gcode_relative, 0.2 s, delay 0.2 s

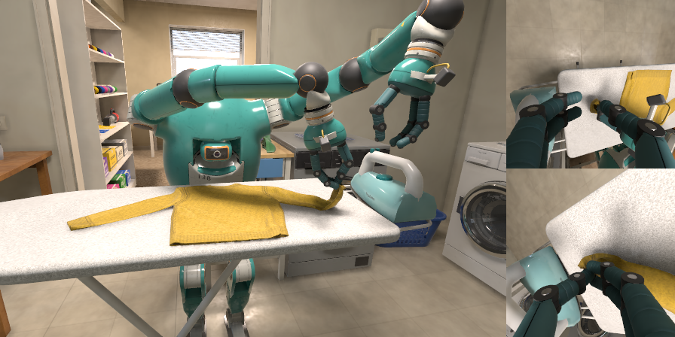R 551 233 961, 1 34 -94, -37 -87 -32, 0, tips 0 -3 144, 12 3 146, -12 5 147. L 630 296 1076, 0 -27 -96, -8 -96 27, 23, tips 0 21 145, 12 -20 146, -12 -19 146. Camera 1115 -94 1165, -94 22 -28, 22 98 2

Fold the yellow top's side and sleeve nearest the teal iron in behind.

T1 G91 G1 X-0.2 Y-19.3 Z9.9 A-3.0 B-0.7 C3.9 S0.0
T2 G91 G1 X-0.2 Y-1.5 Z0.1 A0.0 B0.0 C0.0 S23.5
